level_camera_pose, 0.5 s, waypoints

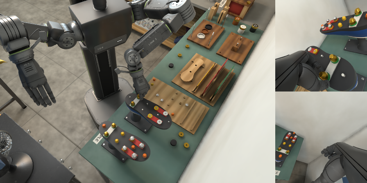R -284 539 361, 0 100 0, 52 0 -85, 81, tips 13 -10 103, 18 89 104, 3 90 105, -11 90 102, -24 88 86. L 20 815 518, -1 100 1, -48 -2 88, 12, tips 12 -22 104, 13 -56 105, 5 -37 55, -8 -34 49, -18 -34 44. Base. Camera 1015, 1 83 55, 100 -2 0
R429635340500600500552500415081t500500500i500500500m500500500r500500500l500500500 L505704379499600501452498588012t500500500i500500500m500500500r500500500l500500500 B500500500

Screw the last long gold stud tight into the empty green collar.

L505704379500600500400500505008t501497500i500506500m500500508r500500506l500501506
